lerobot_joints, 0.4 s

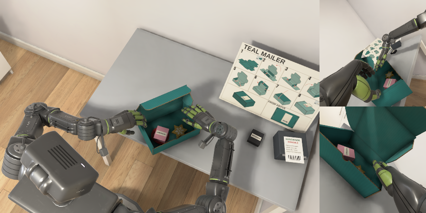R joints 51 37 -41 70 89 -67 -54, 583 -199 833, 8 15 -99, 40 90 17, 26, tips 55 104 74, 27 143 97, 7 147 109, -15 146 97, -40 123 85. L joints 47 35 -61 141 15 -71 51, 399 -7 960, 40 -31 -86, -69 52 -51, 46, tips 15 -16 125, 21 -77 125, 4 -77 125, -13 -78 122, -27 -81 109. Torso joints 374. Base. Camera -33 -336 2136, 42 23 -88, 50 -87 1
{"right_j1.pos": 51.1, "right_j2.pos": 36.6, "right_j3.pos": -41.1, "right_j4.pos": 69.7, "right_j5.pos": 89.4, "right_j6.pos": -67.5, "right_j7.pos": -54.5, "right_grip.pos": 28, "right_thumb_x.pos": 55.1, "right_thumb_y.pos": 103.7, "right_thumb_z.pos": 74.3, "right_index_x.pos": 26.8, "right_index_y.pos": 143.5, "right_index_z.pos": 96.7, "right_middle_x.pos": 7.0, "right_middle_y.pos": 146.8, "right_middle_z.pos": 109.2, "right_ring_x.pos": -15.0, "right_ring_y.pos": 145.6, "right_ring_z.pos": 96.5, "right_little_x.pos": -40.0, "right_little_y.pos": 123.0, "right_little_z.pos": 85.1, "left_j1.pos": 47.0, "left_j2.pos": 35.1, "left_j3.pos": -61.4, "left_j4.pos": 140.6, "left_j5.pos": 14.9, "left_j6.pos": -71.2, "left_j7.pos": 50.9, "left_grip.pos": 48, "left_thumb_x.pos": 14.9, "left_thumb_y.pos": -16.2, "left_thumb_z.pos": 124.7, "left_index_x.pos": 21.0, "left_index_y.pos": -77.4, "left_index_z.pos": 125.4, "left_middle_x.pos": 4.1, "left_middle_y.pos": -77.0, "left_middle_z.pos": 125.3, "left_ring_x.pos": -12.6, "left_ring_y.pos": -77.7, "left_ring_z.pos": 121.5, "left_little_x.pos": -26.6, "left_little_y.pos": -80.9, "left_little_z.pos": 109.3, "t1.pos": 373.8, "forward.pos": 0.0, "left.pos": 0.0, "turn_left.pos": 0.0}

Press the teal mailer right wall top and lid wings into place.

{"right_j1.pos": 48.9, "right_j2.pos": 43.8, "right_j3.pos": -38.5, "right_j4.pos": 78.7, "right_j5.pos": 92.0, "right_j6.pos": -70.5, "right_j7.pos": -51.2, "right_grip.pos": 18, "right_thumb_x.pos": 55.2, "right_thumb_y.pos": 103.7, "right_thumb_z.pos": 74.2, "right_index_x.pos": 26.6, "right_index_y.pos": 143.9, "right_index_z.pos": 96.9, "right_middle_x.pos": -14.1, "right_middle_y.pos": 129.0, "right_middle_z.pos": 119.9, "right_ring_x.pos": -10.2, "right_ring_y.pos": 149.6, "right_ring_z.pos": 91.5, "right_little_x.pos": -40.3, "right_little_y.pos": 122.7, "right_little_z.pos": 85.3, "left_j1.pos": 53.5, "left_j2.pos": 53.6, "left_j3.pos": -50.8, "left_j4.pos": 140.5, "left_j5.pos": 41.5, "left_j6.pos": -60.8, "left_j7.pos": 43.3, "left_grip.pos": 48, "left_thumb_x.pos": 14.8, "left_thumb_y.pos": -16.1, "left_thumb_z.pos": 124.7, "left_index_x.pos": 21.2, "left_index_y.pos": -77.7, "left_index_z.pos": 125.4, "left_middle_x.pos": 4.1, "left_middle_y.pos": -76.9, "left_middle_z.pos": 125.4, "left_ring_x.pos": -12.6, "left_ring_y.pos": -77.6, "left_ring_z.pos": 121.5, "left_little_x.pos": -27.7, "left_little_y.pos": -78.9, "left_little_z.pos": 109.3, "t1.pos": 373.9, "forward.pos": 0.1, "left.pos": -0.2, "turn_left.pos": 0.0}
